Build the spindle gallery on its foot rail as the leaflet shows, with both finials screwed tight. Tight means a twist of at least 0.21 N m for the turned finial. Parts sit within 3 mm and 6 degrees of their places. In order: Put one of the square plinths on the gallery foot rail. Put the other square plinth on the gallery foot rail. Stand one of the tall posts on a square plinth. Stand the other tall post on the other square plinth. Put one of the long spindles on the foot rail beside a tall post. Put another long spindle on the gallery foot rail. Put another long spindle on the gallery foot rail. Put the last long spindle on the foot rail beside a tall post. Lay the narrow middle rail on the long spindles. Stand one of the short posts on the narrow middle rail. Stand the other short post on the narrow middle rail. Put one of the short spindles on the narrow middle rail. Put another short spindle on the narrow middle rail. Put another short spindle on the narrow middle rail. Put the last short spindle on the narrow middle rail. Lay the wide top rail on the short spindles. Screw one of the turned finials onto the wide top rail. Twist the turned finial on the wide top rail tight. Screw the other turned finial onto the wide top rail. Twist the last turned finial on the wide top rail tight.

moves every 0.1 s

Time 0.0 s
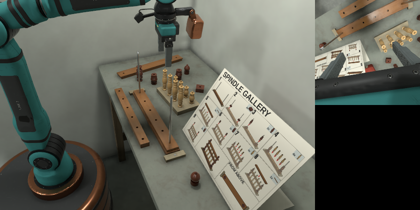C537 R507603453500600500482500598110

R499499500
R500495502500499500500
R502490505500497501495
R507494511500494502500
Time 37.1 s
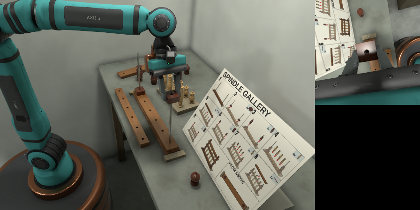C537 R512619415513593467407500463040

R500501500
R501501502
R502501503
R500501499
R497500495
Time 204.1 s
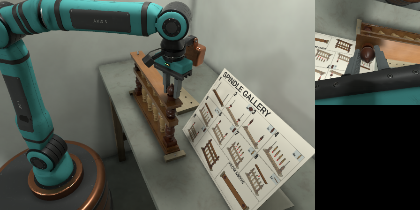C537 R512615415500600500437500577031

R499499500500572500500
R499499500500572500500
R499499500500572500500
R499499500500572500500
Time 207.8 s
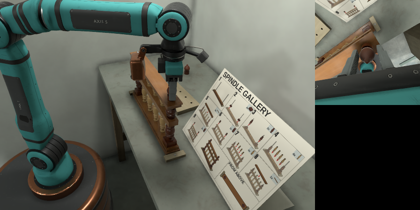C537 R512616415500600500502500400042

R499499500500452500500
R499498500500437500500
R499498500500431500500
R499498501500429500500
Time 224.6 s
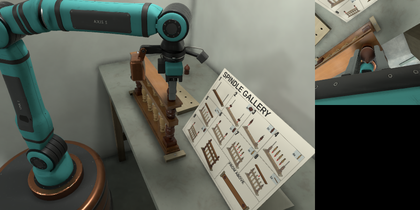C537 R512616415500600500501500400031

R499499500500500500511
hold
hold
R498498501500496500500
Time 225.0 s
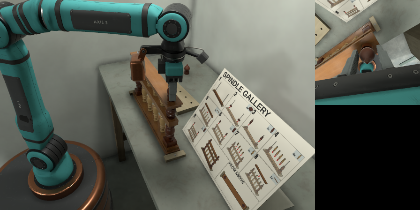C537 R512616415500600500501500400042

R498498501500477500500
R499499501500455500500
R499499500500438500500
R499499500500431500500
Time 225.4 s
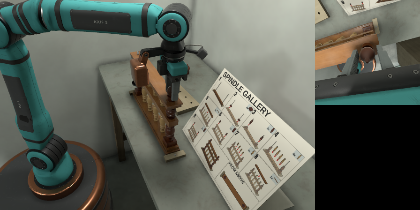C537 R512616415500600500539500408042

R499499500500428500500
R499499501500427500500
R499499501500427500500
R499498501500427499500
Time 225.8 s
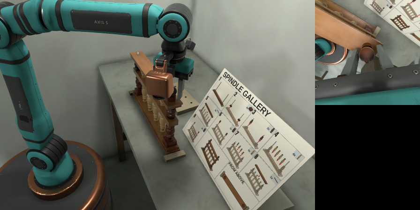C537 R512616415500600500594500466042

R498498501500427499500
R498498501500427499500
R498499500500427500500
R499499500500427500500
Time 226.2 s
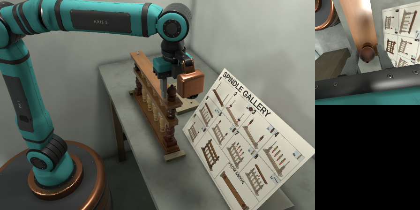C537 R512616415500600500589500545042

R499499500500427500500
R499499501500427499500
R499499501500427499500
R499499501500427500500
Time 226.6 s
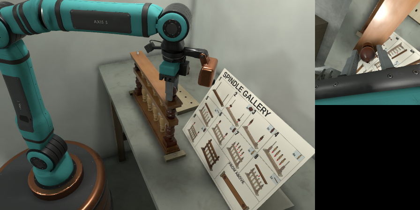C537 R512616415500600500527500596042

R499499500500427500500
R499499500500427500500
R499498500501427500500
R498498501501427500500
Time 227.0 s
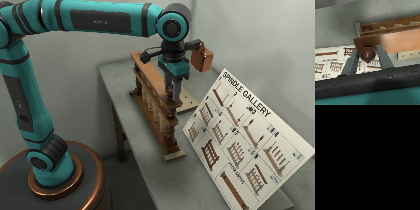C537 R512616415500600500448501585042

R499499501500431500500
R499499501500450500500
R499499500500472500500
hold
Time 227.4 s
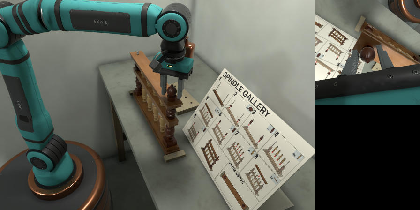C537 R512616415501600500408501539042

hold
hold
hold
R499499501500500500460
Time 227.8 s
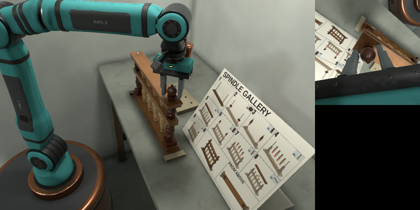C537 R512616415500600500407500536042

R499499501500500500460
R499499501500500500468
hold
R499499501500512500500
R499499501500533500500
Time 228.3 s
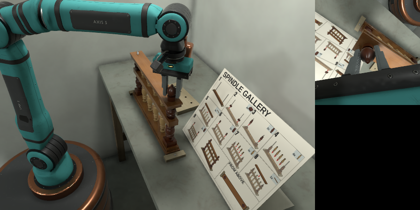C537 R512616415500600500408500539031

R499499501500552500500
R499499501500563500500
R499499501500568500500
R500499500500570500500
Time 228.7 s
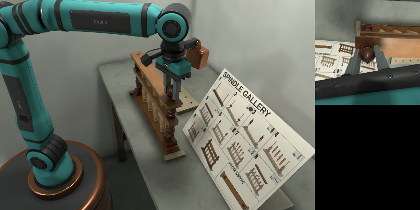C537 R512616415500600500448500586031

R500499500500570500500
R500499500500570500500
R500499500500570500500
R500499500500570500500
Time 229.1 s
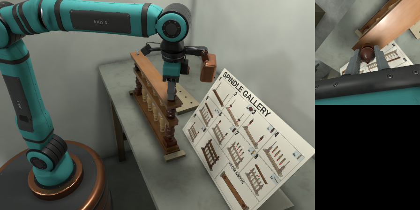C537 R512616415500600500524500597031

R500499500500570500500
R500499500499570500500
R500499500499570500500
R500499499499571500500
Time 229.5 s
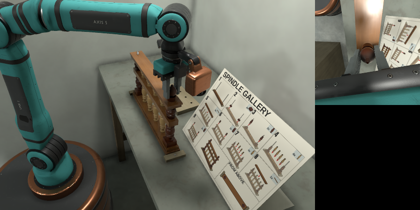C537 R512616415500600500586500551031

R499499499499571500500
R499499499499570500500
R499499499500564500500
R499499499500553500500
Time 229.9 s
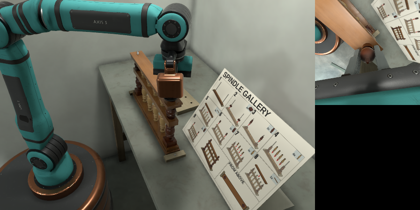C537 R512616415500600500597500476031

R499499499500543500500
R499499499500537500500
R499499499500530500500
hold
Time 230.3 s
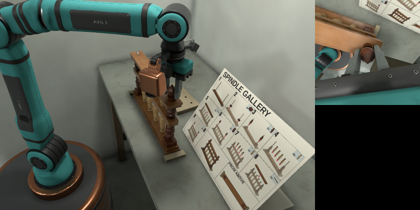C537 R512616415501600500580500439031

hold
R499499500
R499499500500502500500
hold
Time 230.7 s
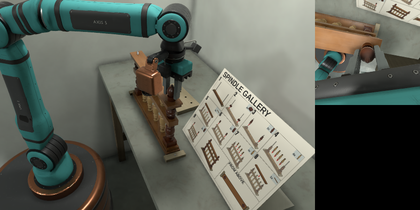C537 R512616415500600500572500431031

hold
R499499500500501500518
hold
hold
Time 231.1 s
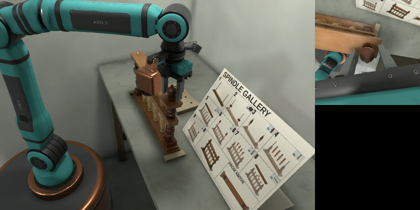C537 R512616415500600500572500430049

R499498501
hold
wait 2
R499486500
R499472501500499500500
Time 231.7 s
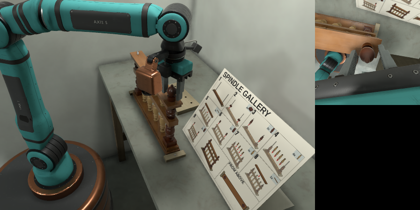C537 R512616415500600500571500430049

R499451503500498500500
R500437508500495500500
R502432519500488500500
R505438532500479500500
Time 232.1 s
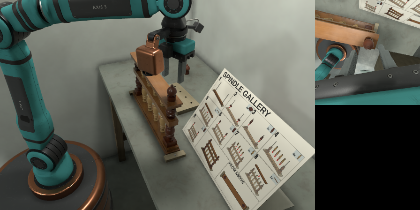C537 R513601416500600500574500432049

R509456548500469500500
R511478560500461500500
R513502568500455500500
R513519572500452500500
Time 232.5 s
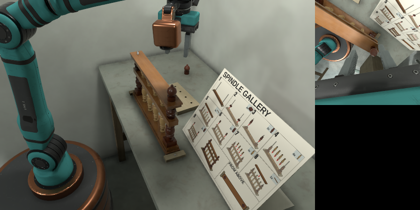C537 R516589434500600500594500467049

R514531574501450500500
R514537575501450500500
R514540575501450500500
R514542575501451500500
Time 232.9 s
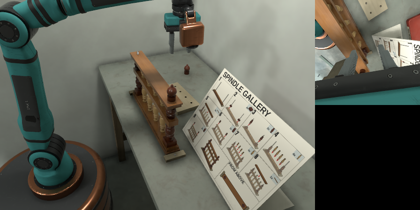C537 R521599457500600499597501522049

R514543575501451500500
R514543575501450499500
R514542575501450499500
R514542575501450499500
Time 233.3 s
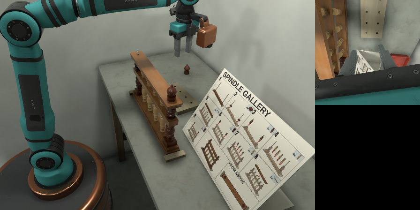C537 R526613481500600499571501570049

R515543574501450500500
R515543574501450500500
R515543574501451500500
R514542574501451500500
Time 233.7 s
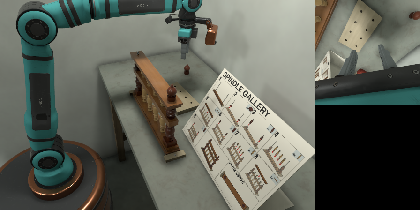C537 R532627505500600499523501597049

R514542574501451500500
R514543574501450500500
R515543574501450500500
R515542573501451500500
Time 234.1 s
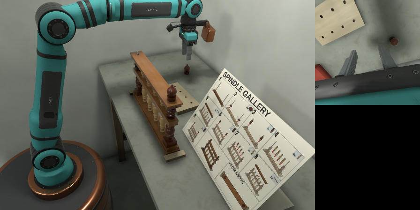C537 R536641529500600499468501595049

R514541570501453500500
R512539563501458500500
R509535547501468500500
R506529529501480500500
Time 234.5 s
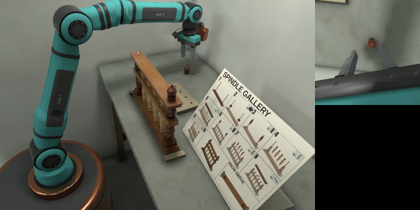C537 R541654550500600499428501569049

R502519513501490500500
R500510505
hold
hold
